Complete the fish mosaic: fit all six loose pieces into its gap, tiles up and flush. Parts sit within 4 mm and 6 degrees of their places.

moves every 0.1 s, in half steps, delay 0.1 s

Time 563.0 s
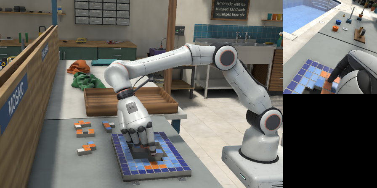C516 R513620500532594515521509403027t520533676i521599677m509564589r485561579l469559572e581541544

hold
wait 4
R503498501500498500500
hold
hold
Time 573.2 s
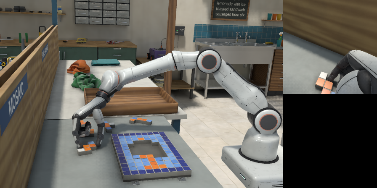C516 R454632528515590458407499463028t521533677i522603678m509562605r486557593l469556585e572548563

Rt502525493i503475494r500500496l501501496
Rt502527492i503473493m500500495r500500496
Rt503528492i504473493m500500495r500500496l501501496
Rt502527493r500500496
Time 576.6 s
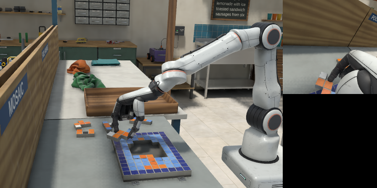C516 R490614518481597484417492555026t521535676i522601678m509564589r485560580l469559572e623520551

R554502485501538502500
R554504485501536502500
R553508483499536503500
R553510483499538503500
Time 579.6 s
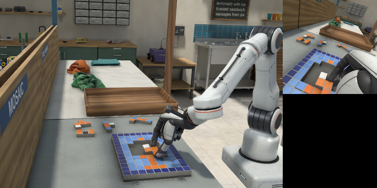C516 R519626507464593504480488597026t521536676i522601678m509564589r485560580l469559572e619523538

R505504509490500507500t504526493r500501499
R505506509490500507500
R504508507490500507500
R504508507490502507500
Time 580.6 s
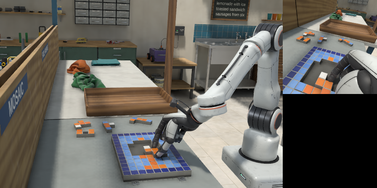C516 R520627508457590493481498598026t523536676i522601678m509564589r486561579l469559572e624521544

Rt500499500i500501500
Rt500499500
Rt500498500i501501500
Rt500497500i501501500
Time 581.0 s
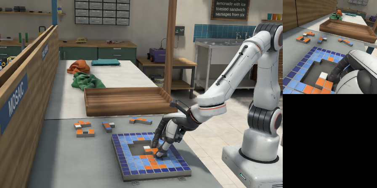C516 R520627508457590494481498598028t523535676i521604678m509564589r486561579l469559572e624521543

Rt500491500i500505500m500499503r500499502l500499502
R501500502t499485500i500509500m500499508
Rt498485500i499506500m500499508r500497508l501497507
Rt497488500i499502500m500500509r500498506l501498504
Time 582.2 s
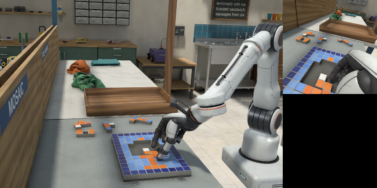C516 R520627508457590494482498598045t521520677i521611678m509561605r486558592l470555584e624521543

R494482514500498500500t498499500
R484466530t499498500i500503500
R470460558500496500500t501494500i500509500
R457466578500496500500t502489500i501514500
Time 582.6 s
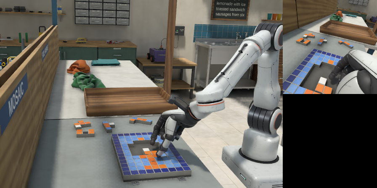C516 R518623511457590494480498598046t519519677i521612678m509561605r486557594l470555584e625521546

R450474589500496500500t501485500i500516500
R449482591501496502500t501483500i500516500
R451488591501496502500i500511500
R451490591t500494499
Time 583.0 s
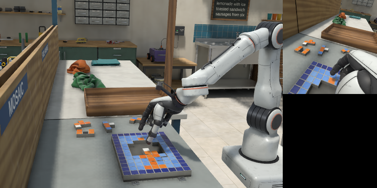C516 R508618529458590491477499597073t521502677i521632678m509561605r486557594l470555584e629520552

R449492591501498502500
R449496591501496502500
R447498592
R447500592503498501500
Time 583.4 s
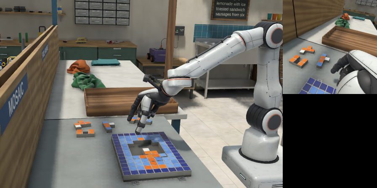C516 R496617549459590489473499596082t521496676i521637678m509561605r486557594l470555584e627520554

R446502588503496501500
R446504590
R446508588501498502500
R447512584501496504500
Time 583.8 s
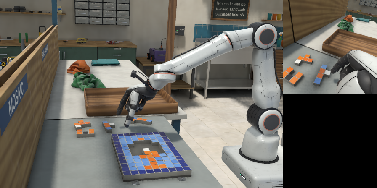C516 R485617566460591488470499595082t521496676i521637678m509561605r486557594l470555584e619521555

R455516564
R467516542503500501500
R483510520
R495502506501500502500
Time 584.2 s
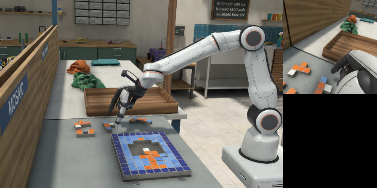C516 R474621582460591487468499595082t521496676i521637678m509561605r486557594l470555584e610524558

R502498499
hold
hold
hold
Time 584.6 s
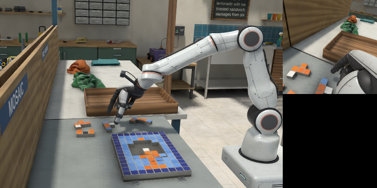C516 R473621583459590487468499595082t521496676i521637678m509561605r486557594l470555584e609524558

R502498499
R503498497
hold
hold
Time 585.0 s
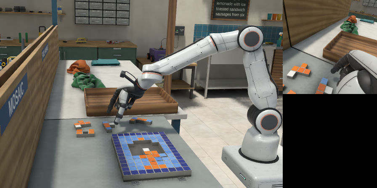C516 R473621583459590487468499595082t521496676i521637678m509561605r486557594l470555584e609524558

hold
R486512502
R473528502
R475536501500502500500
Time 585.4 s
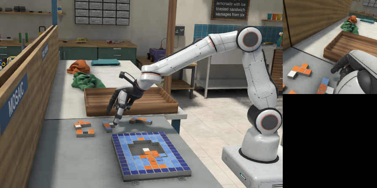C516 R471623583459590487468499595082t521496676i521637678m509561605r486557594l470555584e608524558

R486532502
R494530502
R500530500
R502524499
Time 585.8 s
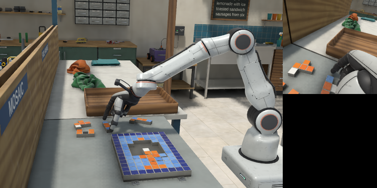C516 R468631583459590487469499595082t521496676i521637678m509561605r486557594l470555584e601527558

R502520499
R503510501
R504506501
hold
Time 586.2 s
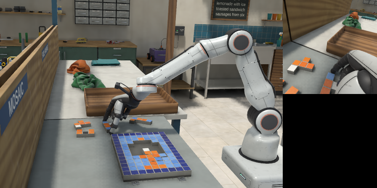C516 R468634583459590487468500595083t522495676i521637678m509561605r486557594l470555584e600528558

R502504499
R502502499
R502494499
R502484499t498500501
hold
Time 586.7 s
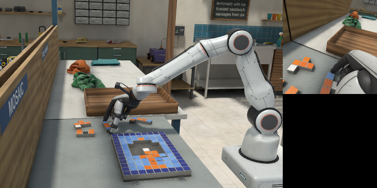C516 R468634583459590486468500595082t523496676i521637678m509561605r486557594l470555584e600528558

R503492501
hold
Ri500498500
Rt501502499
hold
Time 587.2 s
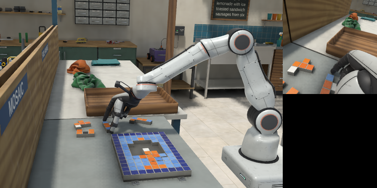C516 R468632583459590488469499595081t521496677i521636678m509561605r486557594l470555584e601527558

R500498500t500498500
Rt500504501i500493501m500500498r500500498l500500499
Rt500503500i500499500m500501500r500501500l500500501
Ri500498499l500500501
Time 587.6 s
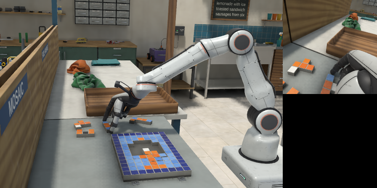C516 R467632583459590488469499595076t521499677i521631679m509562604r486557593l470555584e600527558

Rt500502499i500499499m500500501r500500501
Rt500504500i500497500
Rt500505500i500495500
Rt500505500i500495500
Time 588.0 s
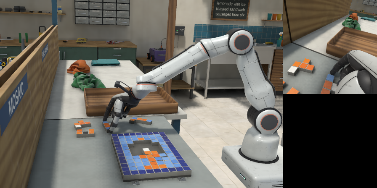C516 R467632583459590488469499595072t522503677i521630678m509562605r486557594l470555585e600527558

Rt500504500i500496500
Rt500505500i500495500r500500499
Rt501516500i501484500m500500496r500500496l501501497
Rt501527499i502473499m500499495l501501496
Rt501530499i502470499m500500495r500500496
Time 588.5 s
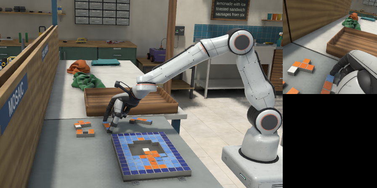C516 R468632583459590488469499595066t522506677i522626678m509562603r486557591l470556583e600527558

Rt501532498i502468498m500500495r500500496l501501496
Rm500500496r500500496
Rm500500496r500501496l501501497
Rm500500496r500501496l500501497
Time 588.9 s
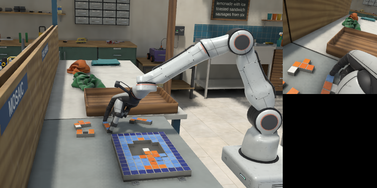C516 R467632583459590488469499595065t521507677i522625678m509562597r486557587l470557578e600527558

Rm500500496r499501496l500501497
R504496501t502532498m500500496r499501496l500501497
R506480498500494500500m500501497l500501497
R508464493499488498500
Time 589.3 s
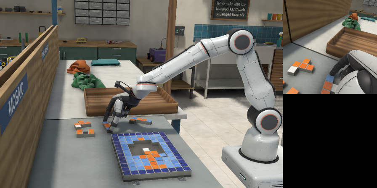C516 R468632583459590488469499595065t521507677i522625678m509562592r486558582l470558575e601527558

R513458489501480496500m500502498r500502498l500501498
R516462484501470496500
R517468482501464496500
R519472481501462496500
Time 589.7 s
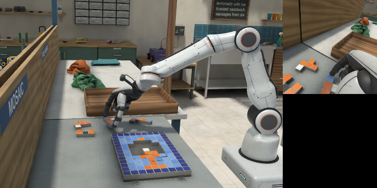C516 R471624580464592481451499587066t521507677i522625678m509564589r486560580l469560572e607525559

R521478481501464496500
R521480479501464496500
R520482477501464496500
R523484478501464496500
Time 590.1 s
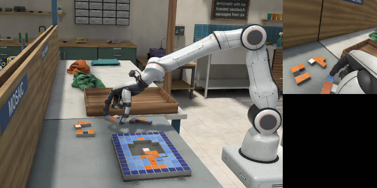C516 R475619575474593474429500571066t521507677i522625678m509564589r486560579l469560572e614522560

R522486476501462496500
R521486474501462497500
R521488474501464497500
R523490474501464497500
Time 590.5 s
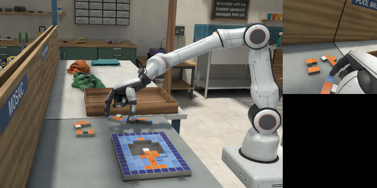C516 R480617569484594470412501548066t521507677i522625678m509564589r486560579l469560572e617521561

R523490474499462498500
R523490472499462496500
R523490472499464498500
R523492472499464498500
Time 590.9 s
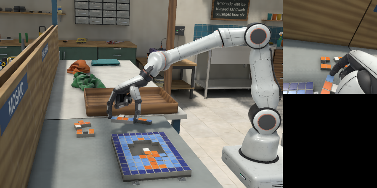C516 R485615564495595469403502522066t521507677i522625678m509564589r486560579l469560572e619521561

R523494474499464498500
R523494472499462498500
R525494471497462497500
R525494471497462497500
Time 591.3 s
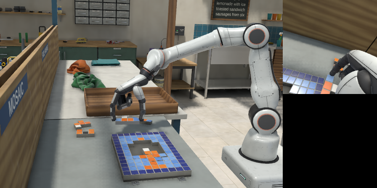C516 R490614558502595470400502498066t521507677i522625678m509564589r486560579l469560572e618521562

R523496472497464497500
R525498471497464497500
R525498473497464497500
R525498471497462497500
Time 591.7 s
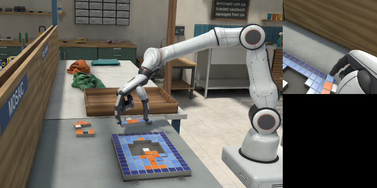C516 R496613552513595471405503467066t521507677i522625678m509564589r486560579l469560572e615522563

R523500472496464495500
R525500471496464495500
R525500471496464495500
R525500471496464493500
